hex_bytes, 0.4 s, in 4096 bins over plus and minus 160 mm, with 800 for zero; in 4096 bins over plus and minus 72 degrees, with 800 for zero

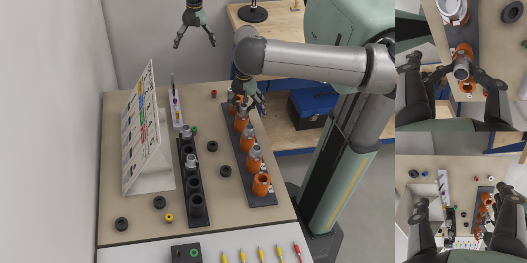R -7 816 1204, 0 100 -1, 97 0 24, 126, tips 0 -75 145, 23 74 147, 0 74 147, -23 74 147. L 182 964 992, 9 100 -1, -99 9 9, 24, tips 0 23 144, 23 -79 145, 0 -19 145, -23 -78 145. Base. Camera 1951, 1 74 67, 100 -1 0

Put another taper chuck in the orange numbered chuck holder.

8008008008008008000008008008008008008008008008008008008007FF807894800800800ECF800800800800800800800800800800800800800800800
